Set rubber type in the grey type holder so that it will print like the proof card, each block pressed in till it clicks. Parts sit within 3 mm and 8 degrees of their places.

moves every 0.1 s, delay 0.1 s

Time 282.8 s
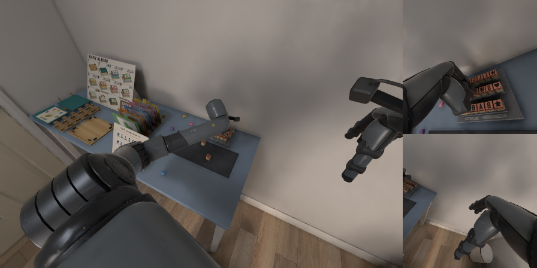C546 R573560298500600500565500576096t517487622i529606623m506607625r482607621e616526213 L524640404501600501484501401000t523456581i523453624m506456575r487460567e446601327

L499503500
L499494500
L500493501
hold
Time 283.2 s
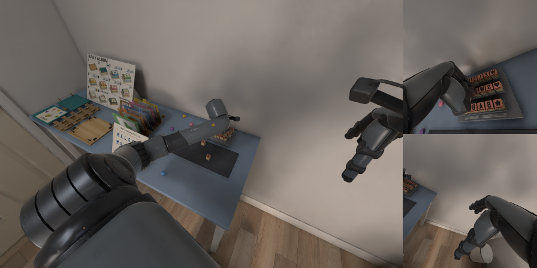C546 R573560298500600500565500576096t517487622i529606623m506607625r482607621e616525212 L524639403500600500484500401000t523457581i523453624m506456575r487460567e446601326

L500498499
hold
L501499499
L508499496
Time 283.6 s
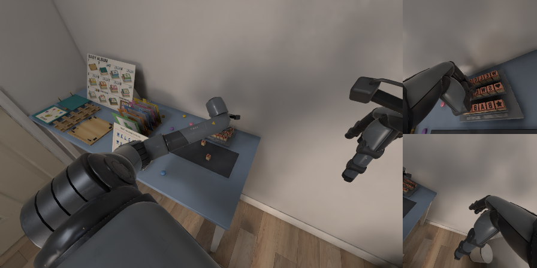C546 R573560298500600500565500576096t517487622i529606623m506607625r482607621e616525213 L524638403500600500484500401000t523457581i523453624m506456575r487460567e446601327

L514499493
L511502494
L505505497
L500508499
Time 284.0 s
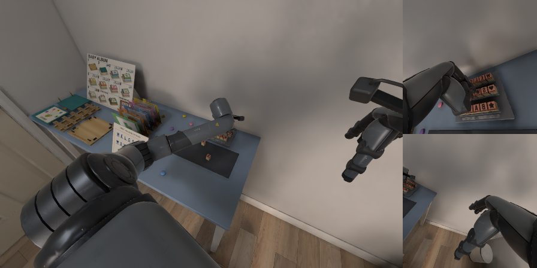C546 R573560298500600500565500576096t517487622i529606623m506607625r482607621e616525213 L528639401500600500484500401000t523457581i523453624m506456575r487460567e448602327

L498509499
L499509499
L499512498
L498514498
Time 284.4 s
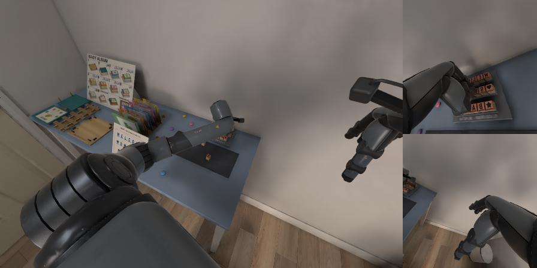C546 R573560298500600500565500576096t517487622i529606623m506607625r482607621e616526213 L528640402501600501484501401000t523457581i523453624m506456575r487460567e449602327

L498513498
L499503499
L501494499
L508492497
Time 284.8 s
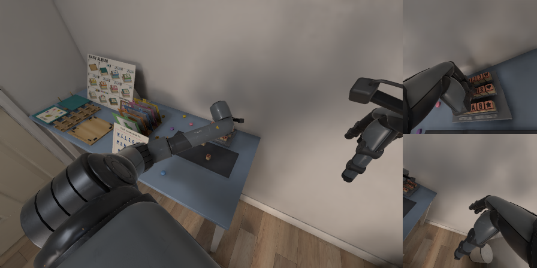C546 R573560298500600500565500576096t517487622i529606623m506607625r482607621e616526213 L528640401500600500484500401000t523457581i524453624m506456575r487460567e449602326

L515493494
L511499494
L504505497
L500509499e498499500
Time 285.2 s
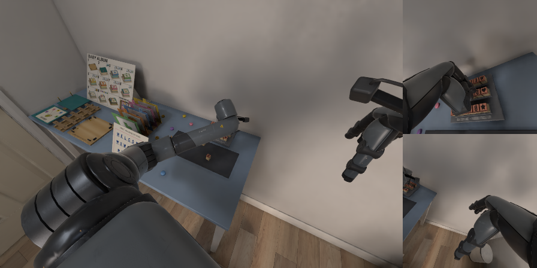C546 R573560298500600500565500576096t517487622i529606623m506607625r482607621e616525213 L532639399500600500484500401000t523456581i523453624m506456575r487460567e451603327

L499510500
L498509499
L498512497
L498513498
